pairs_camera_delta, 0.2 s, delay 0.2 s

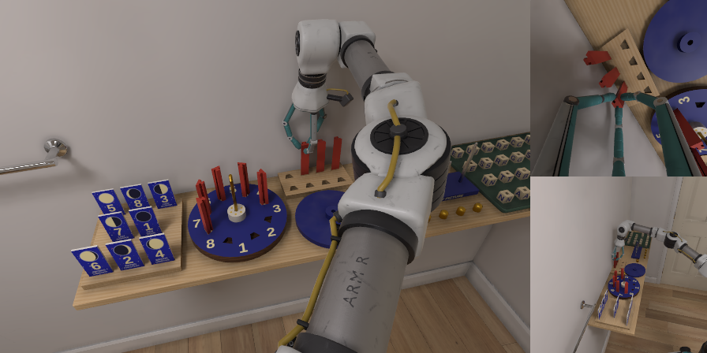R 107 -80 843, 3 63 78, -75 53 -40, 13, tips 0 -13 200, 9 5 200, -13 8 199. Base. Camera 592, -7 -77 -64

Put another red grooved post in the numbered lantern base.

position x=-1 y=-3 z=-3 grip=-13 thumb thumb_x=+0 thumb_y=+19 thumb_z=-8 index index_x=-24 index_y=-14 index_z=-12 middle middle_x=+23 middle_y=-14 middle_z=-11 | base forward=+0 left=+0 turn_left=+0.0
